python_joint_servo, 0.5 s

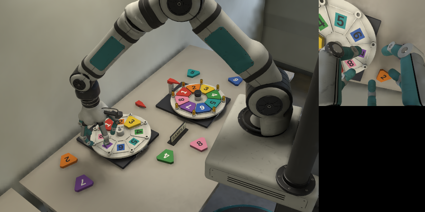R joints -16 34 100 0 45 -27, 588 146 137, 0 -1 -100, 73 68 0, 72, tips 0 -44 146, 41 -14 147, 26 36 146, -26 36 146, -41 -14 147. Torso joints 708. Base. Camera -21 733 912, 40 -66 -63, -89 -46 -7
arm.servo_j([-0.271, 0.596, 1.750, -0.007, 0.794, -0.475])
arm.gripper.move(0.072)
arm.move_thumb(0.000, -0.044, 0.146)
arm.move_index(0.041, -0.014, 0.147)
arm.move_middle(0.026, 0.036, 0.146)
arm.move_ring(-0.026, 0.036, 0.146)
arm.move_little(-0.041, -0.014, 0.147)
torso.move(0.708)
base.move(0.000, 0.000, 0.000)

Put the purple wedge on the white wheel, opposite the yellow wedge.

arm.servo_j([-0.380, 0.708, 1.644, -0.005, 0.788, -1.435])
